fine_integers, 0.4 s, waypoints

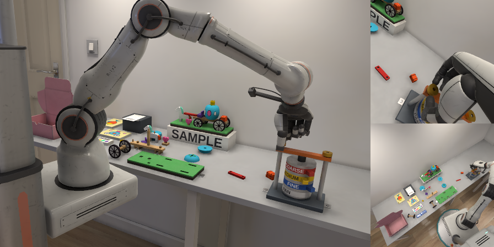R 552 -416 172, 4 0 -100, 97 22 4, 18, tips 24 39 155, 24 94 156, 9 62 105, -14 58 90, -31 57 81. Base. Camera -429 -768 532, 75 59 -28, 63 -78 5
55230,-41638,17160,19419,24355,414,1751,2405,3919,15463,2410,9439,15604,899,6162,10498,-1397,5799,9013,-3103,5692,8110,0,0,0

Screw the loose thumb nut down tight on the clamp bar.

54186,-42069,17494,19411,24350,412,1756,2412,3994,15470,2366,9420,15594,897,6181,10550,-1393,5694,9420,-3062,5588,8378,2,2,2
